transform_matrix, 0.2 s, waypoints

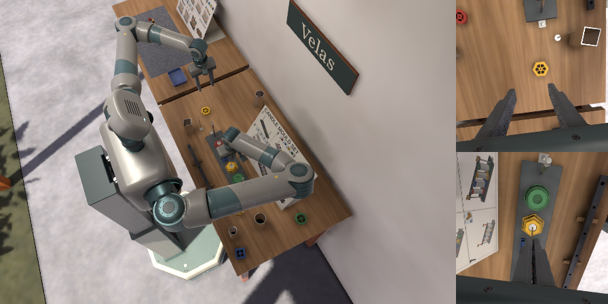R 392 17 992, 0 14 -99, -100 0 0, 3. L 448 420 1061, 0 0 -100, -100 0 0, 60. Base. Camera 166 -588 2335, 15 43 -89, 90 -44 -6
right matrix: 0.000 -1.000 -0.003 0.392 -0.990 -0.001 0.140 0.017 -0.140 0.003 -0.990 0.992; gripper: 0.003
left matrix: -0.002 -1.000 0.004 0.448 -1.000 0.002 -0.003 0.420 0.003 -0.004 -1.000 1.061; gripper: 0.060
base: 0.000 0.000 0.000

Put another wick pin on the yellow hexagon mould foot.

right matrix: 0.000 -1.000 -0.004 0.392 -0.990 -0.001 0.140 0.017 -0.140 0.004 -0.990 0.992; gripper: 0.024
